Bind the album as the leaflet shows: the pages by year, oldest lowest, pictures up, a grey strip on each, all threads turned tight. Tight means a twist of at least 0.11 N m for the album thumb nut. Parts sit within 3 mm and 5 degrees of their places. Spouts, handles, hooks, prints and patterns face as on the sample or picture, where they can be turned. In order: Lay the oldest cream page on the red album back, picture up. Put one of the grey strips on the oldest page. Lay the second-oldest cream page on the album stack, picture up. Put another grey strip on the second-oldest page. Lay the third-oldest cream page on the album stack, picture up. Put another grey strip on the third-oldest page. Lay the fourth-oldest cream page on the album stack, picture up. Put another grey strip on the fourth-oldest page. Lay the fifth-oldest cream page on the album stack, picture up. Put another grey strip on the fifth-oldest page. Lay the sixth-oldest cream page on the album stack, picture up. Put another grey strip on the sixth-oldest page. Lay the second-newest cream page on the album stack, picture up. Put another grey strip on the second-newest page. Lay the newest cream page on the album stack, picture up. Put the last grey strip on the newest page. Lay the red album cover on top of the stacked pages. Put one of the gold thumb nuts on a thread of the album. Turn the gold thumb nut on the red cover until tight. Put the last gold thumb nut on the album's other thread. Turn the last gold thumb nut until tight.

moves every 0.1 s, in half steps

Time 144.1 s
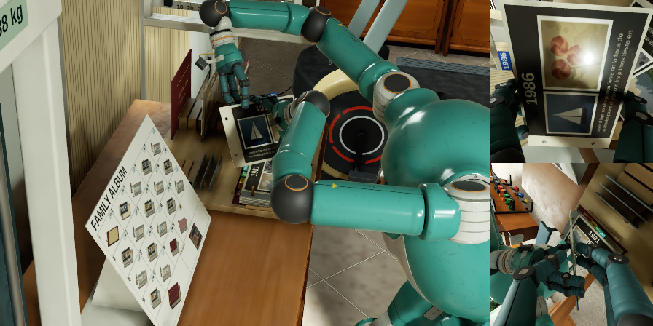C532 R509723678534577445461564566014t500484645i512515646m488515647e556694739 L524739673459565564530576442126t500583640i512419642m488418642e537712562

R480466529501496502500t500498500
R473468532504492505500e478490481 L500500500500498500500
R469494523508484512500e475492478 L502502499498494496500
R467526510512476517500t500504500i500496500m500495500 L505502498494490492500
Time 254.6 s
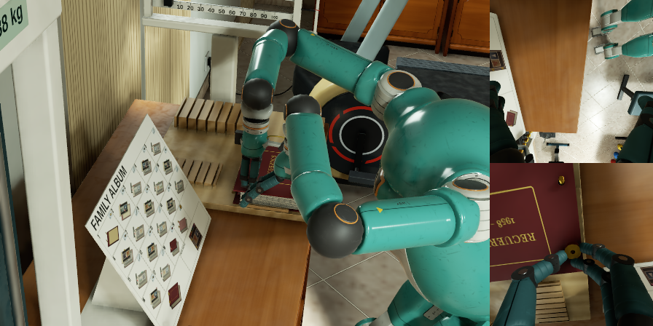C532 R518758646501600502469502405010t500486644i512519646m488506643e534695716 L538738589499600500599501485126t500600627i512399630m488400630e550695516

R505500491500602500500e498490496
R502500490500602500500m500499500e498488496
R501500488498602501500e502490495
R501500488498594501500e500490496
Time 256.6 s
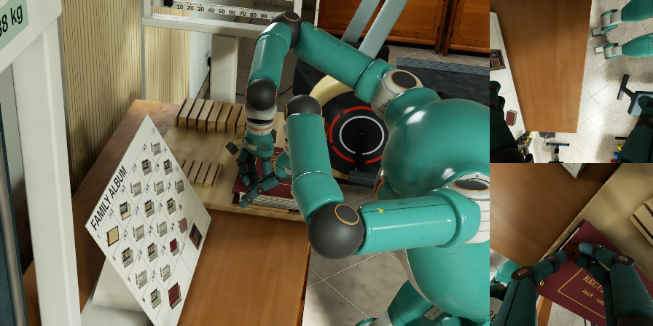C532 R520758644501600501444499583013t500485644i512519645m488512646e535690716 L538738588499600500599501486126t500600627i512399630m488400630e551695516

R494500501500506500500
hold
hold
R496502500500526500500
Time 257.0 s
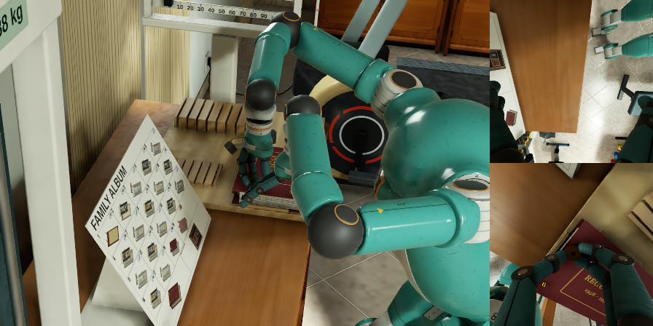C532 R520758644501600502446499584013t500485644i512518645m488512646e535690715 L538738588499600500599501486126t500600627i512399630m488400630e550695516

R496502500500550500500
R496502500500560500500
R496502502500558500500i500486495m500487495
R494500501501538502500m500490496
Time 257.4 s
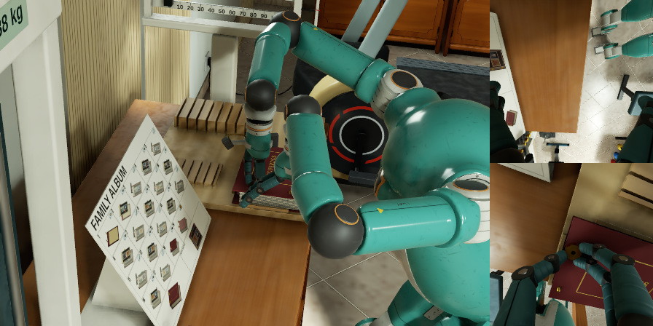C532 R520758644501600502483499598012t500486644i512519645m488509645e535689715 L538738588499600500599501485126t500600627i512399630m488400630e550695516

Ri500484494m500494497
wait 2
Rt500510496i500492498m500497499
Rt500499500i500499500m500499500
Rt500498500i500501500m500501500
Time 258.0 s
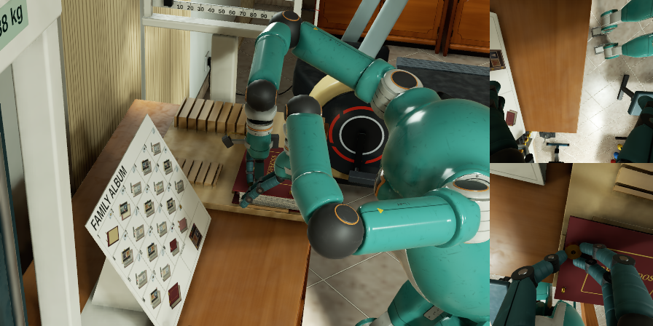C532 R520758644501600502488498599013t500485644i512520646m488510645e535689715 L538738588499600500599501485126t500600627i512399630m488400630e550695516

Rt500498500i500503500m500502500
Rt500498500i500504500m500504500
Ri500504500
Rt500499499
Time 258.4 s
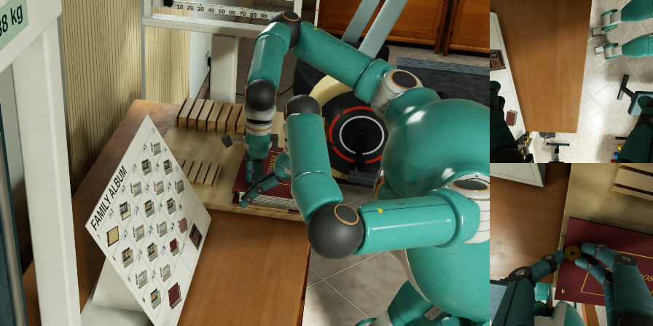C532 R520758644501600502489498599020t500481645i512522645m488513645e535689715 L538738588499600500599501485126t500600627i512399630m488400630e550695516

Ri500503500m500502499
Rm500501500
Ri500502501m500501500
R498488501
R500470504
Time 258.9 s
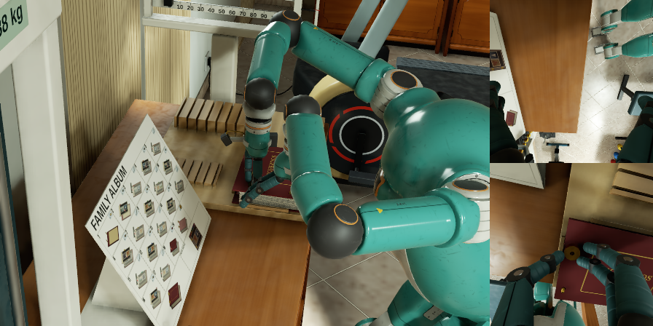C532 R519756644501600502489498599023t500481644i512526646m488515645e535689715 L538738588499600500599501485126t500600627i512399630m488400630e550695516

R501458522500492500500t500495501i500502500m500509500
R503456547500482500500t500494501i500500501m500509501
R506464572500472500500t500495501i500499500e551486560
R505476590500466500500t500497501m500504501e564490570
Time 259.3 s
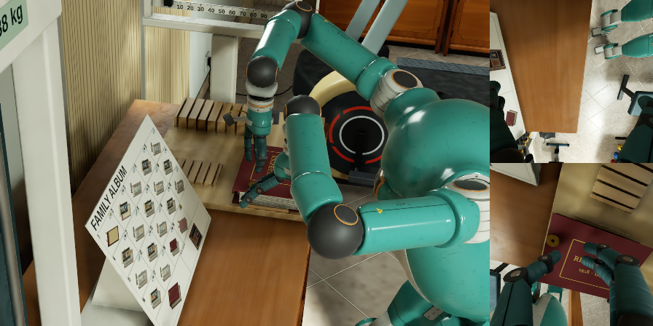C532 R520748654501600501477499597032t500476645i512526647m488523646e542686723 L538738588499600500599501485126t500600627i512399630m488400630e550695516

R506486596501464502500i500499500
R507488600501462502500
R506490598502462499500
R505490599502462499500
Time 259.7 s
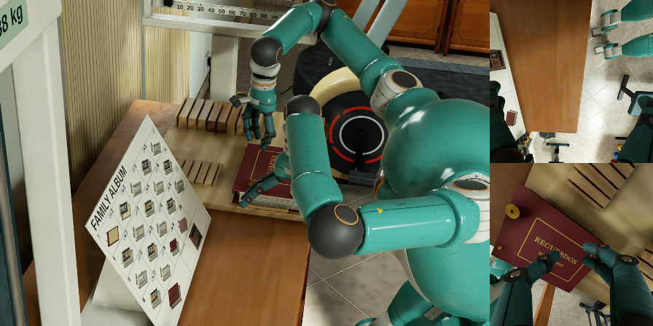C532 R522745678500600501448499585034t500474645i512525647m488525646e558687739 L538738588499600500599501485126t500600627i512399630m488400630e550695516

R505488599503462501500
R506488598503462501500
R506488596503462501500
R504488597503462501500
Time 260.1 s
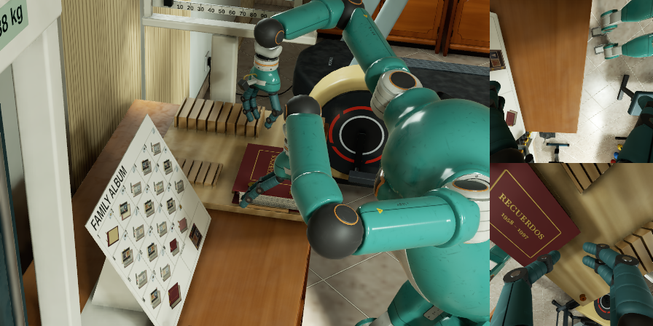C532 R523743699499600501426499568034t500474645i512525647m488525646e576688748 L538738588499600500599501485126t500600627i512399630m488400630e550695516

R503488591503464501500
R505490581502468499500
R504492562500476500500
R504496542500484500500
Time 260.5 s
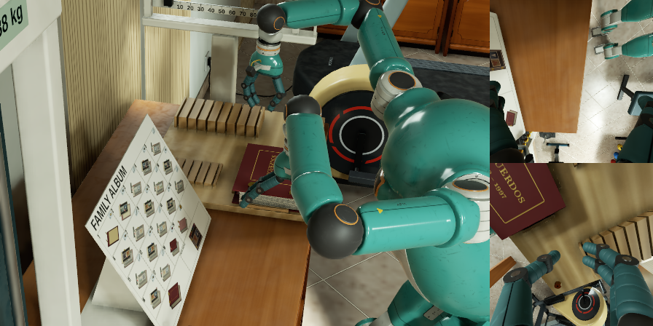C532 R524741714499600501415499552034t500474645i512525647m488525646e588688751 L538738588499600500599501485126t500600627i512399630m488400630e550695516

R502498523502490499500
R500498509
hold
hold
B499500500
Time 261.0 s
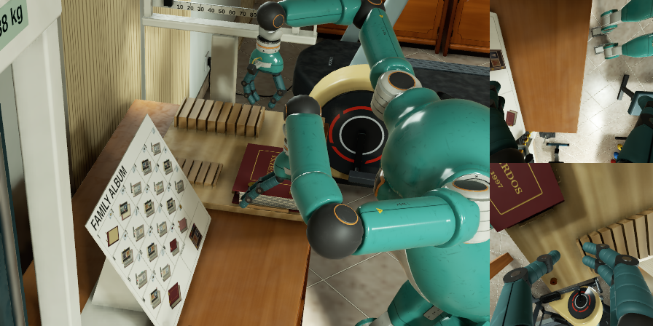C532 R525740717500600501412499548034t500474645i512525647m488525646e590688751 L538738588499600500599501485126t500600627i512399630m488400630e550695516

B490500500
B476500500
R507498501 B465500500
B464500500
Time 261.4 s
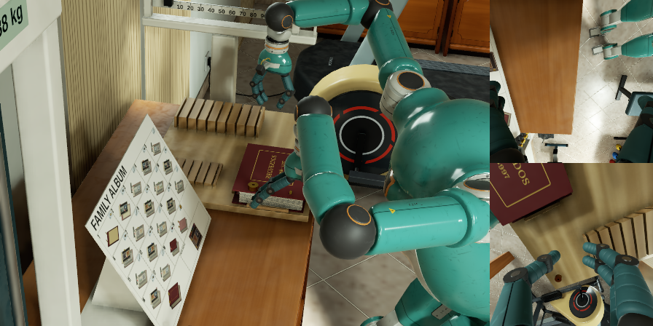C532 R533741718500600502412499548034t500474645i512525647m488525646e598688752 L546738590500600500599500485126t500600627i512399630m488400630e559695518

B474500500
R493504499500500500500
hold
hold
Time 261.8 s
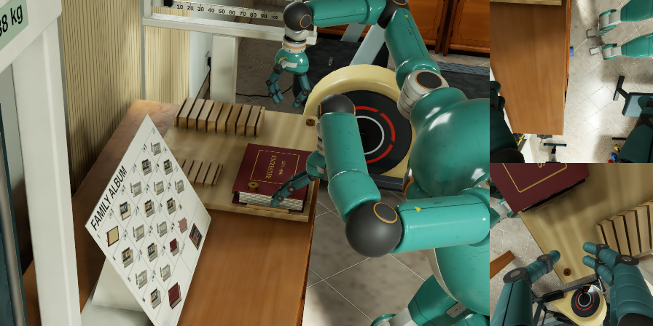C532 R540741719499600501412499548034t500474645i512525647m488525646e605688753 L553738591499600500599501485126t500600627i512399630m488400630e566695519

hold
hold
hold
hold
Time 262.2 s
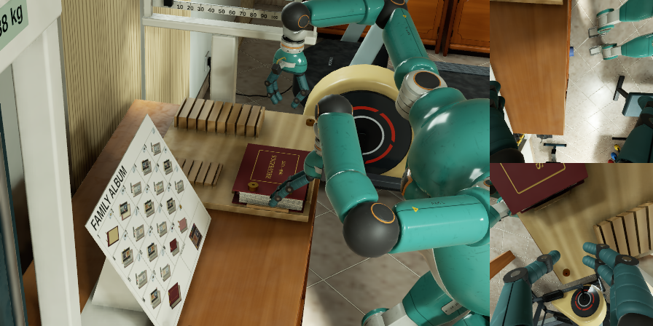C532 R540740719499600501412499548034t500474645i512525647m488525646e605688753 L553738591499600500599501485126t500600627i512399630m488400630e565695518

R503504507500494500500
R513508518500486500500
R522510530500478500500
R527510536501472502500
